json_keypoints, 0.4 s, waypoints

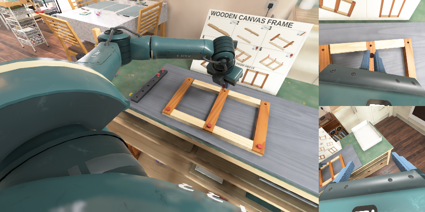R 376 -346 1287, 76 3 -65, -1 -100 -6, 110. L 599 279 954, 54 2 -84, 5 -100 1, 13. Base. Head 51 46. Camera 81 62 1336, 44 54 -72, 77 -64 0
{"right": {"points": [284.1, -349.4, 1364.2, 376.3, -281.0, 1290.5, 375.0, -410.8, 1283.1]}, "left": {"points": [534.3, 276.0, 1054.9, 599.4, 262.4, 953.7, 597.7, 294.9, 953.5]}, "base": [0.0, 0.0, 0.000], "head": [0.882, 0.799]}

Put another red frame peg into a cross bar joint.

{"right": {"points": [284.1, -349.5, 1364.1, 376.3, -281.0, 1290.4, 375.0, -410.7, 1282.9]}, "left": {"points": [594.3, 173.9, 1050.1, 658.5, 159.4, 949.2, 659.7, 179.4, 949.1]}}
